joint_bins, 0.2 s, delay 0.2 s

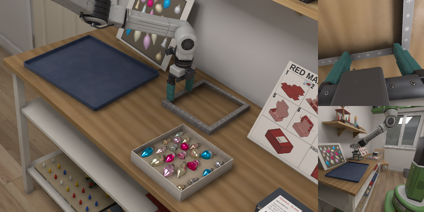R joints -22 51 78 58 -51 -79 50, 854 -139 34, 0 0 -100, -100 -8 0, 93. Torso joints 549. Base. Camera -304 -1191 1087, 57 57 -59, 75 -66 9

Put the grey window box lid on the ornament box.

102 123 139 150 132 123 130 254 128 128 128 128
